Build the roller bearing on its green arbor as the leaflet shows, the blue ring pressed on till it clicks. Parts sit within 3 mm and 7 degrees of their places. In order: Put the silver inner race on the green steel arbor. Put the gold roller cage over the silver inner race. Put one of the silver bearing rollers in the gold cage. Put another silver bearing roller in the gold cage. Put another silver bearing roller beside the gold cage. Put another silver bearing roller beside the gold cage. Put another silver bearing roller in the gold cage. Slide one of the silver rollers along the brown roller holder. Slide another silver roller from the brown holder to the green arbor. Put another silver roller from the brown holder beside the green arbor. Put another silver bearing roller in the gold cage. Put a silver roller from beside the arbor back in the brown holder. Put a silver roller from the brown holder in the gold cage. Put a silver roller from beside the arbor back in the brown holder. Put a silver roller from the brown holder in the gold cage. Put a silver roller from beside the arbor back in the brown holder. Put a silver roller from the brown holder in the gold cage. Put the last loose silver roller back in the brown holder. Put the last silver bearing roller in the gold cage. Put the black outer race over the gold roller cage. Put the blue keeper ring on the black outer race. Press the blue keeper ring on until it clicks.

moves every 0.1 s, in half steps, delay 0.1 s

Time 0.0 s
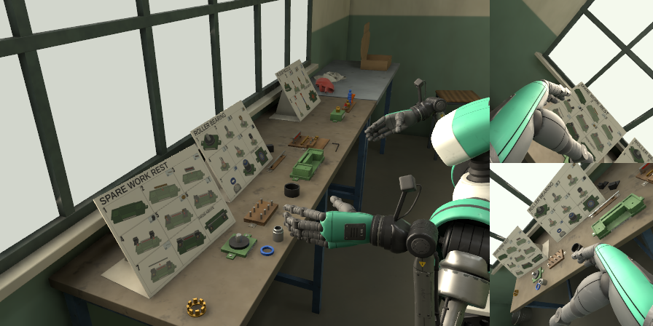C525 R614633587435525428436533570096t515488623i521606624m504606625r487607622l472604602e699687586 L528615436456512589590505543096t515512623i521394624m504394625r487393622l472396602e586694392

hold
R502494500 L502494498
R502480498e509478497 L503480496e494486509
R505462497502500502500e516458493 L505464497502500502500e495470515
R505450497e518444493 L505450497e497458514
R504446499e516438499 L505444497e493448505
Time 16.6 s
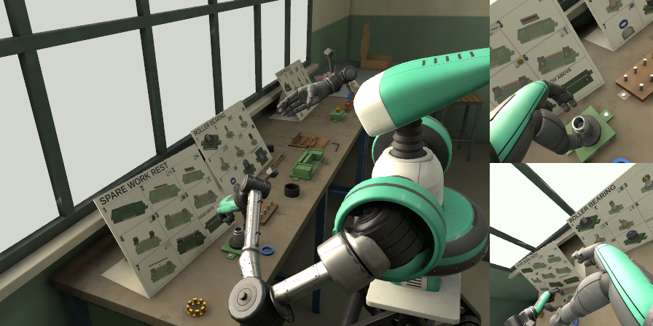C525 R536604579445525421428533561096t515488623i521606624m504606625r487607622l472604602e623649567 L487673515510598518577504436044t515483624i524423625m506424625r490460566l478461560e498655409

L500490500
hold
hold
hold
Lt501503500i499496501m500504498
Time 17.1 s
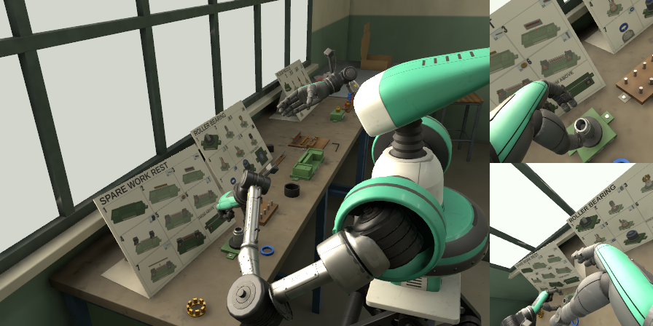C525 R536604579445525421428533561096t515488623i521606624m504606625r487607622l472604602e623649567 L487672515510598518577504436044t515483624i524423625m506424625r490460566l478461560e497655410

Lt500512501i496486502m499520487
Lt500522500i495477500m499527471
Lt500524498i494478497m500525459
Lt500518498i494486497m501512466
Lm501502484
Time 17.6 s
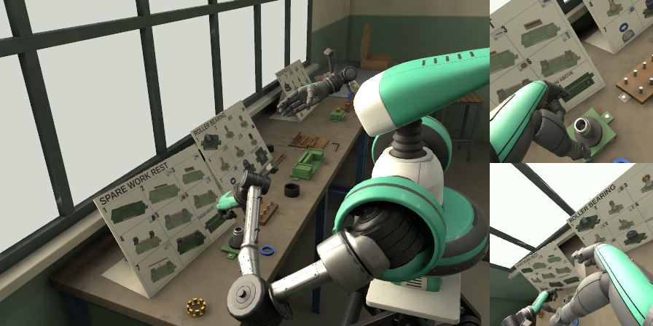C525 R536604579445525421428533561096t515488623i521606624m504606625r487607622l472604602e623649567 L487672516510598518577504436065t515507624i518398625m506455587r490460566l478461560e497655410

Lm500500493
hold
hold
hold
hold
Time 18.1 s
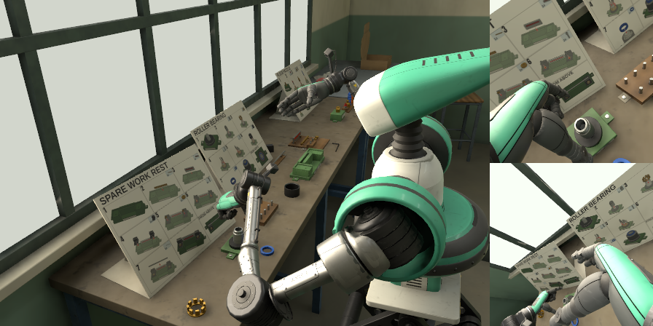C525 R536604579445525421428533561096t515488623i521606624m504606625r487607622l472604602e623649567 L487672516510598518577504436072t515513623i515394624m506456575r490460566l478461560e497655410

hold
hold
L495500485502494500500t500491502i500509502
L488502467502488500500t500486502i500514502
L478506441504478499500t500485501i500515501e504504444
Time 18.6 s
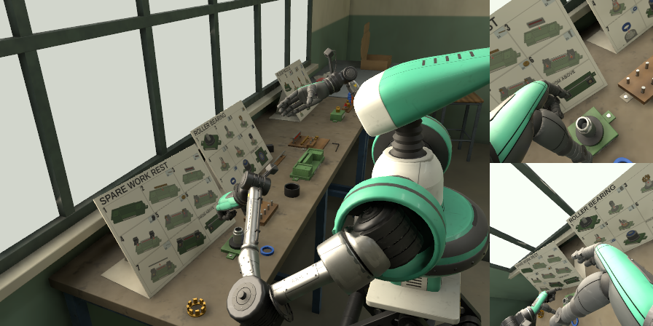C525 R536604580445525421428533561096t515488623i521606624m504606625r487607622l472604602e623649567 L486672512509598519579505439060t515504625i515403626m506456575r490460566l478461560e498655407

L470510417507468497500t500489500i500511500e510506423
L463510402509462497500t500493500i500504500e516506409
L462512397509460497500t500496500i500503500e521502406
L462512396509460497500t500497500i500504500m500501499
L462512396509460497500t500500499i500501500
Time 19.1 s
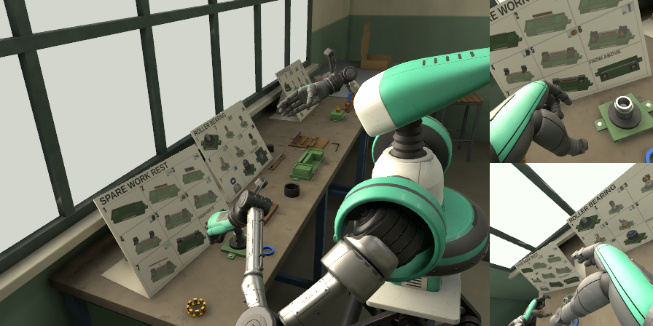C525 R536604579445525421428533561096t515488623i521606624m504606625r487607622l472604602e623649567 L477675488503596529595506469041t515492625i515415626m506456575r490460566l478461560e502656384

L462512396509460497500t500497500i500504500
L460512397509458497500t500500499i500499500
L460512397509458497500t500501500
L461514399509460497500t500501500e530456424
L466518408507464497500
